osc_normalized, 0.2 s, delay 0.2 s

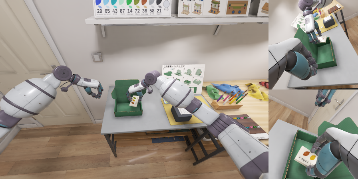R 670 -48 938, 1 0 -100, 31 95 0, 45, tips 22 22 153, 30 86 154, 6 89 155. L 651 219 1020, 3 -8 -100, -32 94 -9, 0, tips 21 -50 153, 30 -65 155, 6 -63 154. Base. Camera 149 -6 1524, 74 -6 -67, -8 -100 0

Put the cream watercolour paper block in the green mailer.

[0.028, 0.123, -0.109, -0.001, 0.000, 0.136, 0.49, 0.000, 0.000, 0.000, 0.000, 0.000, 0.000, 0.000, 0.000, 0.000, 0.000, 0.000, 0.000, 0.000, 0.000, 0.000, 1.00, 0.000, 0.000, 0.000, 0.000, 0.000, 0.000, 0.000, 0.000, 0.000, 0.000, 0.000, 0.000]
